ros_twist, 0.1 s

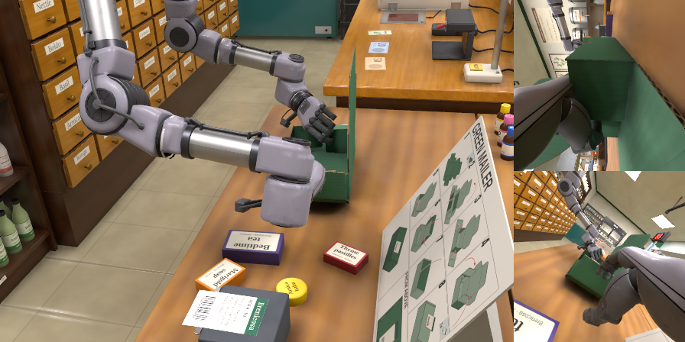R 385 -272 938, 1 52 -86, 0 86 52, 66, tips 15 6 124, 24 89 125, 5 87 125, -11 40 66, -27 38 60. L 432 89 877, 81 -26 -53, 8 94 -34, 0, tips 11 -35 107, 21 -48 107, 5 -46 62, -12 -43 55, -28 -40 51. Base. Camera 525 -1147 1504, -21 84 -49, 98 20 -6

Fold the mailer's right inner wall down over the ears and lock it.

right_twist: {linear: {x: -0.003, y: 0.027, z: -0.020}, angular: {x: 0.00, y: 0.00, z: 0.00}}
right_gripper: {position: 0.057}
right_thumb: {thumb_x: 0.000, thumb_y: 0.016, thumb_z: 0.000}
right_index: {index_x: -0.006, index_y: -0.011, index_z: -0.001}
right_middle: {middle_x: 0.000, middle_y: -0.016, middle_z: 0.000}
right_ring: {ring_x: 0.000, ring_y: 0.000, ring_z: 0.000}
right_little: {little_x: 0.000, little_y: 0.000, little_z: 0.000}
left_twist: {linear: {x: 0.000, y: 0.000, z: 0.000}, angular: {x: 0.00, y: 0.00, z: 0.00}}
left_gripper: {position: 0.000}
left_thumb: {thumb_x: 0.000, thumb_y: 0.000, thumb_z: 0.000}
left_index: {index_x: 0.000, index_y: 0.000, index_z: 0.000}
left_middle: {middle_x: 0.000, middle_y: 0.000, middle_z: 0.000}
left_ring: {ring_x: 0.000, ring_y: 0.000, ring_z: 0.000}
left_little: {little_x: 0.000, little_y: 0.000, little_z: 0.000}
cmd_vel: {linear: {x: 0.000, y: 0.000}, angular: {z: 0.00}}
